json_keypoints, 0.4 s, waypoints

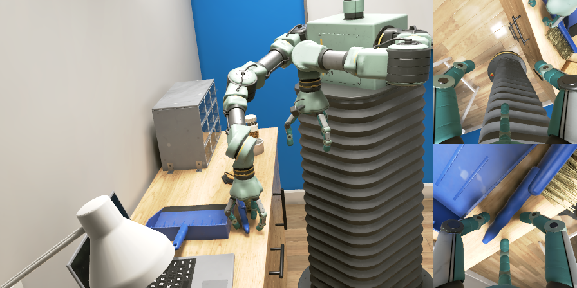R 572 43 821, 0 0 -100, -90 45 0, 60, tips 0 -38 147, 33 19 146, -33 19 146. L 379 132 1036, 0 0 -100, 70 -71 0, 114, tips 0 65 146, 57 -32 147, -57 -32 147. Camera 1325 1053 1542, -52 -78 -35, -80 59 -13
{"right": {"points": [571.9, 43.8, 940.7, 608.0, 25.4, 820.9, 536.1, 61.1, 820.6], "thumb": [0.0, -38.2, 146.7], "index": [32.9, 19.0, 146.4], "middle": [-33.3, 18.9, 146.1]}, "left": {"points": [379.4, 132.6, 1155.7, 426.3, 84.6, 1035.7, 331.9, 180.2, 1035.7], "thumb": [0.0, 65.2, 146.3], "index": [56.5, -32.5, 146.8], "middle": [-56.6, -32.4, 146.8]}}

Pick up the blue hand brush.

{"right": {"points": [572.1, 43.5, 940.4, 605.7, 26.4, 820.5, 538.8, 59.7, 820.4], "thumb": [0.0, -24.7, 146.7], "index": [33.2, 19.3, 146.5], "middle": [-33.7, 19.0, 146.2]}, "left": {"points": [379.6, 132.4, 1155.7, 426.6, 84.5, 1035.6, 332.0, 180.2, 1035.7], "thumb": [0.0, 65.3, 146.2], "index": [56.9, -32.6, 146.8], "middle": [-56.9, -32.6, 146.8]}}
